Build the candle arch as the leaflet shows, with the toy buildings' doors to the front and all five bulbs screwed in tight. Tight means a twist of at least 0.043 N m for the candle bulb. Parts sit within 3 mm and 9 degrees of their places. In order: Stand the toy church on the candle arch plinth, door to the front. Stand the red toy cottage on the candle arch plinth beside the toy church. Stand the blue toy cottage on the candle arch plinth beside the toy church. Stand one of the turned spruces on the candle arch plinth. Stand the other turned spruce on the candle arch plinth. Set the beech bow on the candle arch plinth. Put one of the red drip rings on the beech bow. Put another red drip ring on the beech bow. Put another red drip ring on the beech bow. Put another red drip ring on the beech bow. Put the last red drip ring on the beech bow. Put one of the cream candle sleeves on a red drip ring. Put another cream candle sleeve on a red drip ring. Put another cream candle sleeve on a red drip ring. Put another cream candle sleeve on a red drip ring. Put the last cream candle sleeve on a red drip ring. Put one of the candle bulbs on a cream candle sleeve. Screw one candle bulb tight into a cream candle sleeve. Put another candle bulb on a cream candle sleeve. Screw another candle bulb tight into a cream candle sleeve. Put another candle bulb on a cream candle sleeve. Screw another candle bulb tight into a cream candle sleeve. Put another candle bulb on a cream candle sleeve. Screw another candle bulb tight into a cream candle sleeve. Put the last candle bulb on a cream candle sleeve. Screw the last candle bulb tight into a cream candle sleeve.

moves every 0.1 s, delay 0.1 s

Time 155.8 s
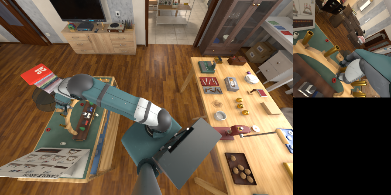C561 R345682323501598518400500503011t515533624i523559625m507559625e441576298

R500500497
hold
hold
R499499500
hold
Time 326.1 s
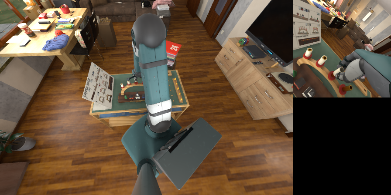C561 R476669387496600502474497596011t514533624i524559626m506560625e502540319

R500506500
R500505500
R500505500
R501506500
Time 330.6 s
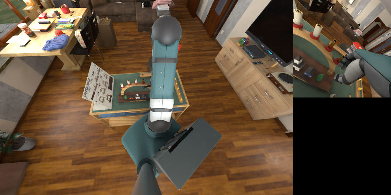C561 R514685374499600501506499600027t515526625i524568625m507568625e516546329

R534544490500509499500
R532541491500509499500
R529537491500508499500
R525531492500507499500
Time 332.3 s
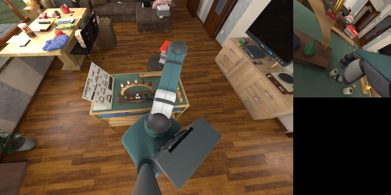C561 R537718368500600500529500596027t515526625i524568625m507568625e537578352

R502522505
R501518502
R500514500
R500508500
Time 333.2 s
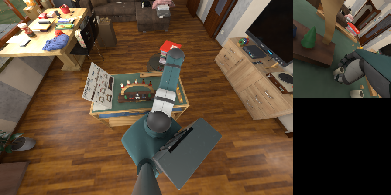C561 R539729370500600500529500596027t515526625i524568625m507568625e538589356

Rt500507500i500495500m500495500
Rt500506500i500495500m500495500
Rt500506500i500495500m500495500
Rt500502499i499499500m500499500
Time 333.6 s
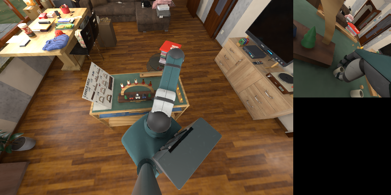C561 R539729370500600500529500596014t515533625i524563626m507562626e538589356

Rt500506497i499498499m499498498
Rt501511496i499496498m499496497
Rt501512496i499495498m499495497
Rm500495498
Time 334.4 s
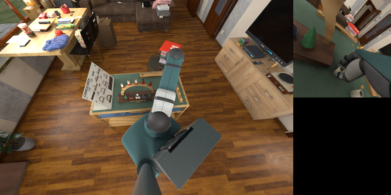C561 R539729370500600500529500596012t515535624i524562625m506561625e538589356

R489469507500496500500
R485463510500495500500
R482456512500494500500
R479452514500493500500
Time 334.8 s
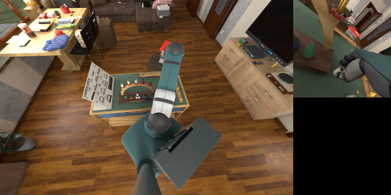C561 R535718372500600500525500597012t515535624i524562625m506561625e533577352

R478450514500493500500
R477449515500493500500
R477449514499494501500
R478450514499494501500
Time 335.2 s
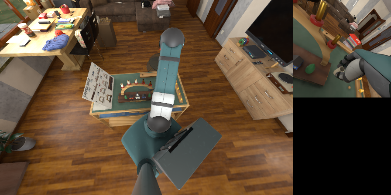C561 R527697378501600501515499599012t515535624i524562625m506561625e524557340

R479454513500494500500
R480460513500494500500
R480468513500495500500t500510497i499494498
R480475513500495501500
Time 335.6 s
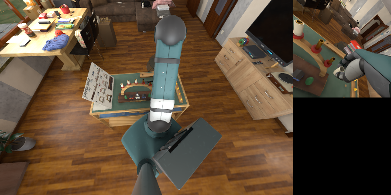C561 R518678384500600500507500600012t515535624i524562625m506561625e518543325

R482484512500496501500
R485493510500496500500
R490503506
R495510503
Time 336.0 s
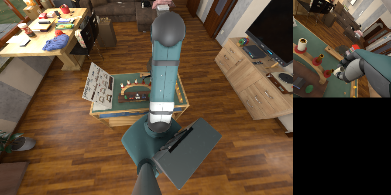C561 R512671388500600500501500600012t515535624i524561625m506561625e515540320

R498508501
hold
hold
hold
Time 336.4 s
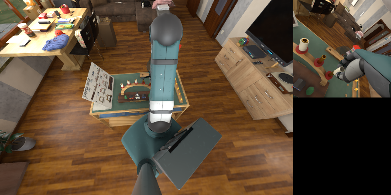C561 R510674389500600500500500600012t515535624i524561625m506561625e514541322

R500501500500500500500
hold
hold
hold
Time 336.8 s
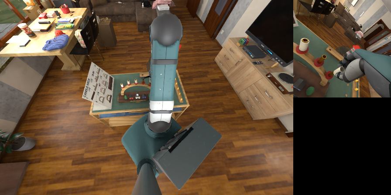C561 R510674389500600500500500600012t515535624i524561625m506561625e514542323

R499501501501501501500
R499502501502502502500
R499502501
hold
R500500500
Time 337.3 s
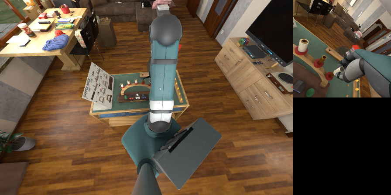C561 R510674389498600502502498600012t515535624i524561625m506561625e514542323

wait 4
R500501500
R500503500
R501505500
R501506500
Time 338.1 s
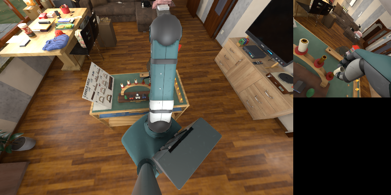C561 R510675389498600502502498600012t515535624i524561625m506561625e514542324

R500506500
R500506500
R500506500
R500506500
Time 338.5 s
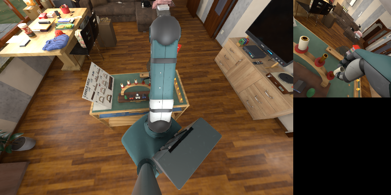C561 R510678390498600502502498600012t515535624i524561625m506561625e514544326

R500506500
R500506500
R500505500
R500505500
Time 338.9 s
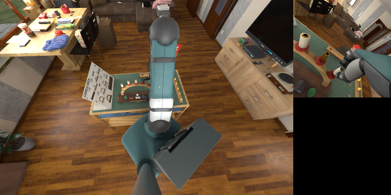C561 R510680390498600502502498600012t515535624i524561625m506561625e514546329

R500506500
R500506500
R500506500
R500505500501500500500
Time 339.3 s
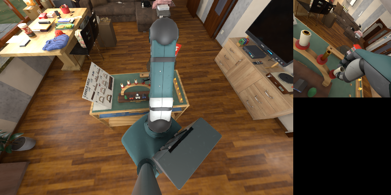C561 R510682389498600502502498600012t515535624i524561625m506561625e514547331

R500505500
R500506500
R500505500
hold
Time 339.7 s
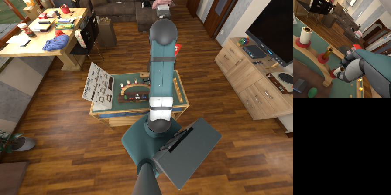C561 R510685390498600503502497600012t515535624i524561625m506561625e514549333

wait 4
Rt500505499i500497499m500498499
Rt500501500i500499500m500499500
Rt500498500i500502500m500502500
Rt500497500i500503500m500503500
hold
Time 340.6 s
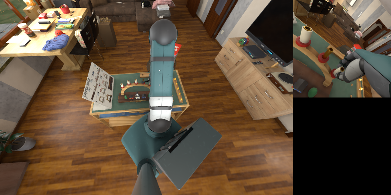C561 R510685390498600503502497600014t515533625i524562625m506562625e514549333

hold
Rt500498500i500499500
Ri500499500
hold
hold
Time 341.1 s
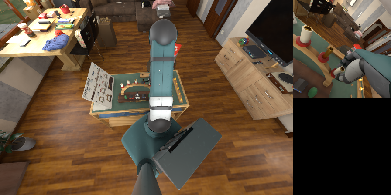C561 R510685389498600503502497600019t514530625i524564625m506564625e514549333

R500488500t501496500i500504500m500503500
R501476500m500504500
R502473499500501500500
R504479496
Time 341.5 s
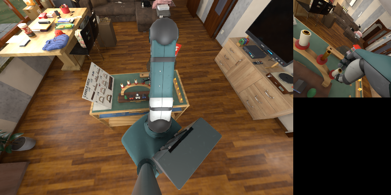C561 R510681389499600503502497600025t515527625i524566625m506567625e514546329

R509489493499503500500
R516498490499504500500
R523509485500506500500
R529519480500507500500
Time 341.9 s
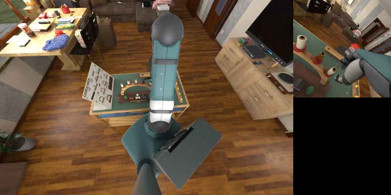C561 R513675387498600502505498600027t515526625i524568625m506568625e516542323

R534529477499509499500
R538534475499510499500
R540537473499511499500
R540537473499512500500
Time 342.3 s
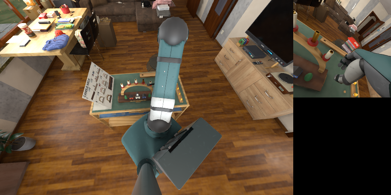C561 R526686378499600502517499598027t515526625i524568625m506568625e523547330

R540537473499513500500
R540537473500513499500
R539536474500512499500
R536533476499512499500
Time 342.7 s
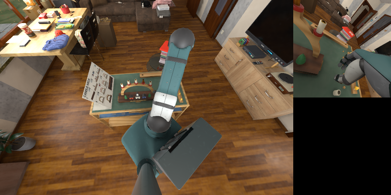C561 R542701367499600501534499594027t515526625i524568625m506568625e536560340

R531528479499510499500
R526523482500509499500
R520517486500507499500
R515513491500505500500
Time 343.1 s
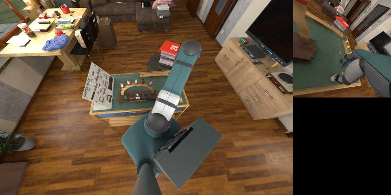C561 R554713359500600500548500588027t515526625i524568625m506568625e550573344

R508507495
R504502497
hold
R501500500500500500500
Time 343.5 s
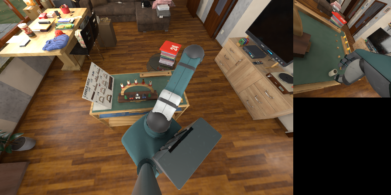C561 R557716356500600500552500585027t515526625i524568625m506568625e554577343

hold
R500500500
hold
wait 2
R502510504
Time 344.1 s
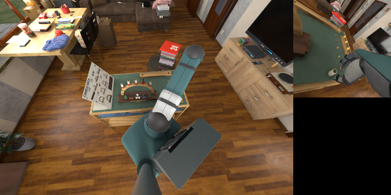C561 R558716356500600500552500585027t515526625i524568625m506568625e554577343

R504520508
R504524508
R503522505
R501519502
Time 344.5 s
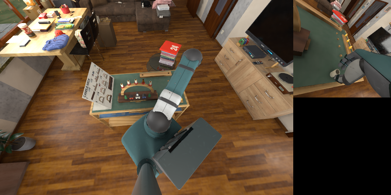C561 R559724358500600500552500585027t515526625i524568625m506568625e556583345

R500515500
R500509500
R500503500
hold
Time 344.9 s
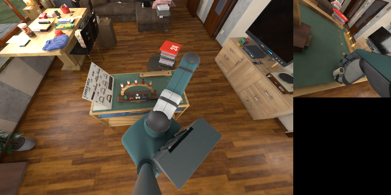C561 R559729359500600500552500585027t515526625i524568625m506568625e557590347

hold
Rt500507500i500496500m500495500
hold
Ri500496500m500495500
Rt500505500i500496500m500495500
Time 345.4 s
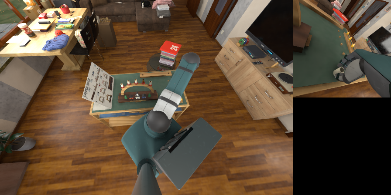C561 R559729359500600500552500585018t515531625i524564625m506564625e557590348

Rt500505500i500496500m500495500
Rt499500500i499495500m500498500
Rt500504498i499499499m500499499
Rt501508497i499498499m500498498
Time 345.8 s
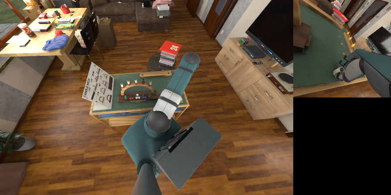C561 R559729359500600500552500585014t515532625i524561626m506561626e557590348

Rt501511497m500497499
Rt501507498m500497499
hold
Ri499496499
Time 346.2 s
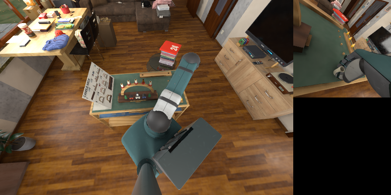C561 R559729359500600500552500585012t516535624i524562625m506562625e557590348

hold
hold
R498490501500499500500
R495480502500498500500
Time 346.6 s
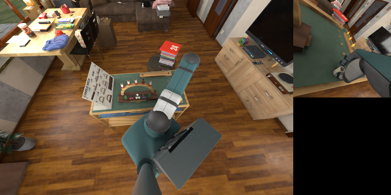C561 R559729359500600500552500585013t516534624i524562625m506561625e557590348

R488472505500496500500
R481470508500494500500
R472466513500491500500
R466464515500488500500
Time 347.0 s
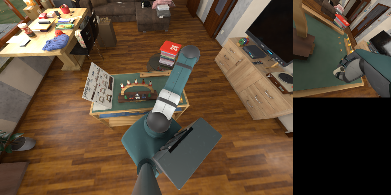C561 R554717361500600500546500589013t516534624i524562625m506561625e551579346

R462463517500487500500t500507498m500496498
R461463517500488500500t500508498i500495499
R461464517500488501500t500509497i499495498m500495498
R461464517500488501500
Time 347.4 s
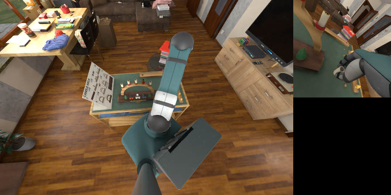C561 R539702368501600500530500596012t516534624i524562625m507561625e536563343

R460463517500488500500
R460463517500488500500
R460464517500488501500
R459464518500489501500
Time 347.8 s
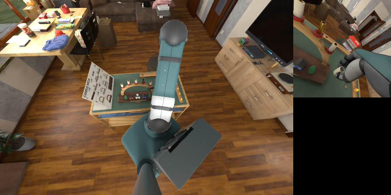C561 R524687375501600500513500599012t515534624i524562625m507561625e523549332

R459464518500489501500
R459465517500489500500
R461468516500490500500
R464471515500491500500
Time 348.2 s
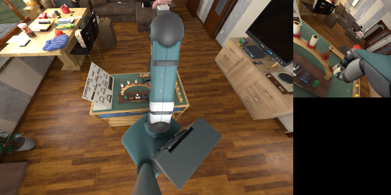C561 R508673382500600500497500600012t515534624i523562625m507561625e514540320

R469475513500493501500
R474480511500494501500
R478487509500495500500
R483495507500496500500
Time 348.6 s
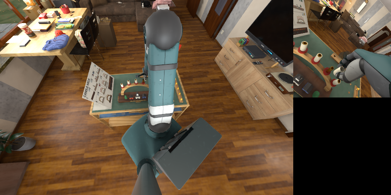C561 R497663387500600500487500599012t515534624i524562625m507561625e510536312

R489503504
R494509501
R498508500
R500504500500500500500
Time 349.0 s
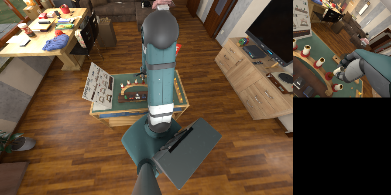C561 R493665388500600500484500599012t515534624i524562625m507561625e509537314

R500500500
hold
hold
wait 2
R500500500501501501500
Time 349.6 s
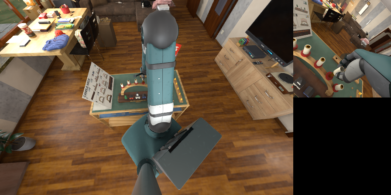C561 R493665388500600500484500599012t515534624i524562625m507561625e508537315

R501500500501502501500
R501502500501502501500
R501504500501501501500
R500505500
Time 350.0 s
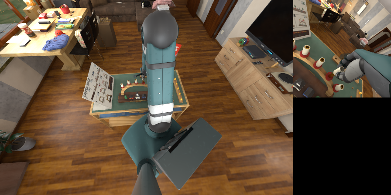C561 R493665388498600502486498599012t515534624i524562625m507561625e508538315

R500506500
R500506499
R500506499
R500506500
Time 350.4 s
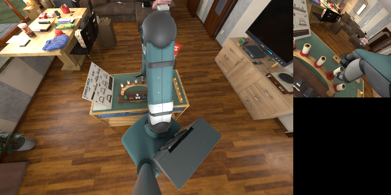C561 R493668388498600502486498599012t515534624i524562625m507561625e508539317

R500506500
R500506500
R500506500
R500506500
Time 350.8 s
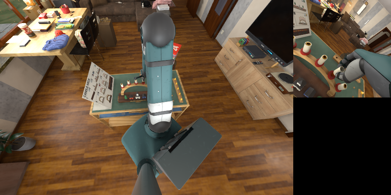C561 R493670388498600502486498599012t515534624i523562625m507561625e508540319

R500506500
R500506500
R500506500
R500505500
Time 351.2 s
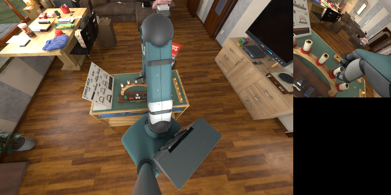C561 R493673388498600502486498599012t515534624i523562625m507561625e507541322

R501505500
R501506500
R500506500
R500505500
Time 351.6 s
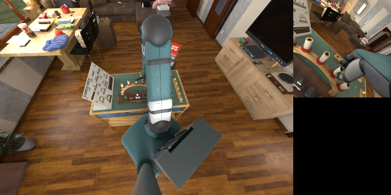C561 R493675388498600502486498599012t515534624i524562625m507561625e507543324

hold
hold
R500500500
hold
hold
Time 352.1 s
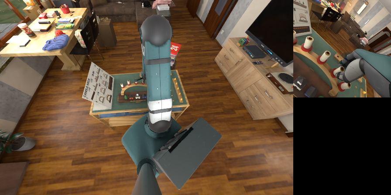C561 R493676388498600502486498599012t515534624i524562625m507561625e507543325

Rt500504499i500498500m500498499
Rt500501500i500500501m500499500
Rt500498500i500502500m500502500
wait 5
Rt500499500i500502500
Rt500490502i499512503m499493494
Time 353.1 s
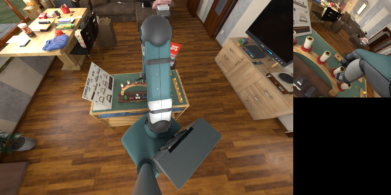C561 R493676388498600502486498599016t515532624i524564625m507563625e507543325

Rt499474503i496527503m498482477
Rt500463500i493534499m499483462
Rt501467497i494528496m500491462
Rt501480496i498515496m501498475
